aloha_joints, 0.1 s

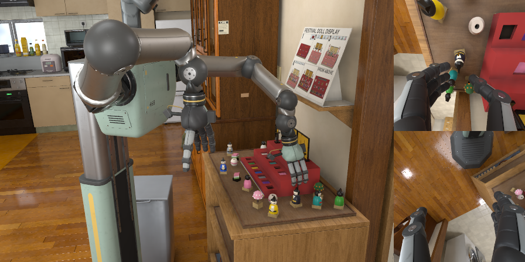R joints 121 48 -95 145 -84 27 97, 336 -186 369, 0 0 -100, 0 100 0, 126, tips 0 -75 145, 23 74 147, 0 74 147, -23 74 147. L joints 87 44 -108 96 -64 -15 75, 574 259 127, 21 3 -98, -41 91 -5, 36, tips 0 28 145, 23 -26 146, 0 -26 147, -23 -26 147. Torso joints 781. Base. Camera 675 -1021 727, -35 88 -30, 93 36 -4
[1.511, 0.764, -1.878, 1.679, -1.123, -0.268, 1.313, 0.29, 0.000, 0.028, 0.145, 0.023, -0.026, 0.146, 0.000, -0.026, 0.147, -0.023, -0.026, 0.147, 2.116, 0.836, -1.653, 2.522, -1.458, 0.473, 1.698, 1.00, 0.000, -0.075, 0.145, 0.023, 0.074, 0.147, 0.000, 0.074, 0.147, -0.023, 0.074, 0.147, 0.781, 0.000, 0.000, 0.000]

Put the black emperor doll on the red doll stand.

[1.471, 0.746, -1.887, 1.645, -1.088, -0.293, 1.301, 0.29, 0.000, 0.028, 0.145, 0.023, -0.026, 0.146, 0.000, -0.026, 0.147, -0.023, -0.026, 0.146, 2.116, 0.836, -1.653, 2.521, -1.458, 0.473, 1.697, 1.00, 0.000, -0.075, 0.145, 0.023, 0.074, 0.147, 0.000, 0.074, 0.147, -0.023, 0.074, 0.147, 0.781, 0.000, 0.000, 0.000]
